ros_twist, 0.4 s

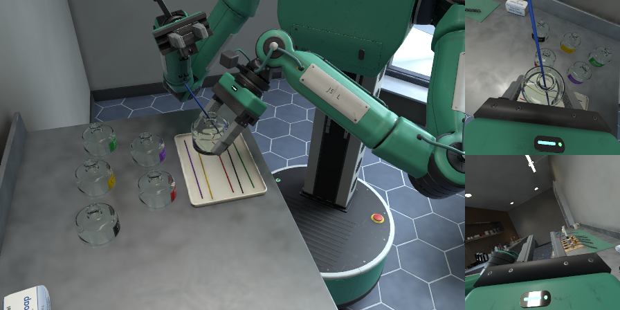R 533 -148 297, 64 71 31, 77 -59 -24, 34. L 573 -93 118, 62 -35 -70, -50 -86 -1, 75. Camera 1110 282 610, -66 -40 -63, -51 86 0

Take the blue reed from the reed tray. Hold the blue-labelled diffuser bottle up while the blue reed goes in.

right_twist: {linear: {x: -0.072, y: -0.100, z: 0.034}, angular: {x: 0.00, y: 0.00, z: 0.00}}
right_gripper: {position: 0.034}
left_twist: {linear: {x: 0.192, y: 0.101, z: -0.074}, angular: {x: 0.00, y: 0.00, z: 0.00}}
left_gripper: {position: 0.065}
